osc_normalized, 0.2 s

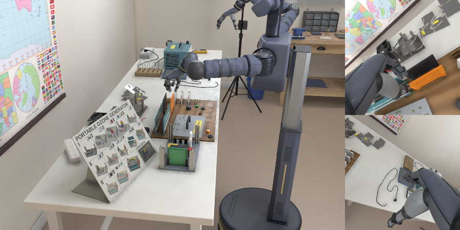R 362 -411 442, 0 0 -100, 100 0 0, 96, tips 15 -12 123, 21 106 124, 4 106 125, -13 107 122, -28 104 102. L 572 98 168, 1 0 -100, -98 -19 -1, 17, tips 15 -31 125, 23 -63 126, 6 -63 126, -10 -40 66, -22 -39 60. Base. Camera -45 1950 909, 29 -86 -42, -95 -32 0

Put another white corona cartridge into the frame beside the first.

[0.000, 0.000, 0.000, 0.000, 0.000, 0.000, -1.00, 0.000, 0.000, 0.000, 0.000, 0.000, 0.000, 0.000, 0.000, 0.000, 0.000, 0.000, 0.000, 0.000, 0.000, 0.000, -0.030, -0.291, 0.000, 0.005, 0.008, -0.012, 0.64, 0.000, 0.000, 0.000, 0.000, 0.000, 0.000, 0.000, 0.000, 0.000, 0.000, 0.000, 0.000, 0.000, 0.000, 0.000, 0.000, 0.000, 0.000]
